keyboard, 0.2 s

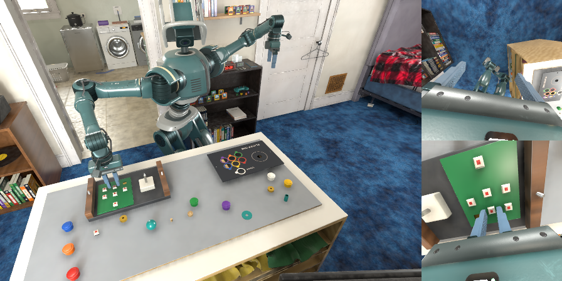R -405 658 632, 1 100 -1, -94 1 -35, 22. L 335 401 1304, 0 100 0, -2 0 -100, 110. Base. Camera 1573, -1 58 81, 100 2 0

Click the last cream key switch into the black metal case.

R> a1 r16 s24
